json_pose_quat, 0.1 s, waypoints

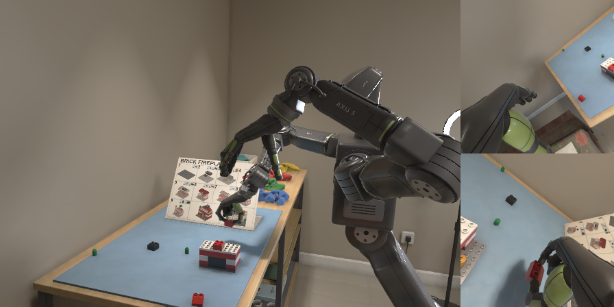R 474 -95 898, 1 0 -100, 99 -14 1, 16, tips 17 25 107, 17 67 107, 7 45 62, -10 43 56, -22 42 50. L 277 403 1227, 0 0 -100, -100 0 0, 96, tips 15 12 123, 21 -106 124, 4 -106 125, -13 -107 122, -28 -104 102. Base. Camera 98 1179 1410, 28 -94 -18, -96 -29 3
{"right": {"position": [0.474, -0.095, 0.898], "rotation": [0.003, 0.754, 0.657, 0.001], "gripper": 0.016, "thumb": [0.017, 0.025, 0.107], "index": [0.017, 0.067, 0.107], "middle": [0.007, 0.045, 0.062], "ring": [-0.010, 0.043, 0.056], "little": [-0.022, 0.042, 0.050]}, "left": {"position": [0.277, 0.403, 1.227], "rotation": [0.001, 0.707, -0.707, 0.000], "gripper": 0.096, "thumb": [0.015, 0.012, 0.123], "index": [0.021, -0.106, 0.124], "middle": [0.004, -0.106, 0.125], "ring": [-0.013, -0.107, 0.122], "little": [-0.028, -0.104, 0.102]}, "base": [0.000, 0.000, 0.000]}

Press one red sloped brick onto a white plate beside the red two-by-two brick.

{"right": {"position": [0.477, -0.066, 0.911], "rotation": [0.004, 0.649, 0.761, -0.001], "gripper": 0.001, "thumb": [0.017, 0.029, 0.105], "index": [0.018, 0.060, 0.105]}, "left": {"position": [0.277, 0.404, 1.227], "rotation": [0.000, 0.707, -0.707, 0.000]}}
